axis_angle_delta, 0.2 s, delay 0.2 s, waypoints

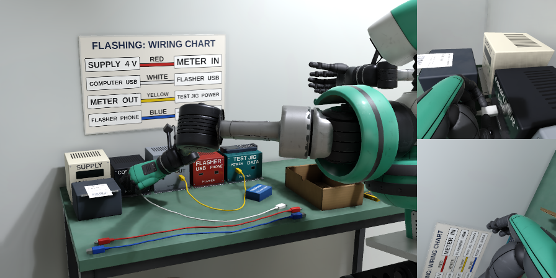R 501 6 378, 61 79 11, 75 -53 -39, 96, tips 15 -12 123, 21 106 124, 4 106 125, -13 107 122, -28 104 102. L 664 511 34, 65 11 -76, 11 -99 -6, 3, tips 15 -34 106, 18 -60 109, 7 -45 63, -10 -43 56, -22 -42 51. Base. Camera -682 804 527, 90 -36 -25, -37 -93 0

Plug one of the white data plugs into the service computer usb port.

right position: 0.2 0.0 -0.1; rotation: -0.01 0.99 0.15 0.1
left position: 0.9 -0.4 0.2; rotation: 0.01 -0.26 -0.96 0.4; gripper: 0.0; thumb: 0.6 -2.3 -1.5; index: 0.6 2.4 -1.8; middle: 0.0 0.0 0.0; ring: 0.0 0.0 0.0; little: 0.0 0.0 0.0
base: 0.0 0.0 0.0
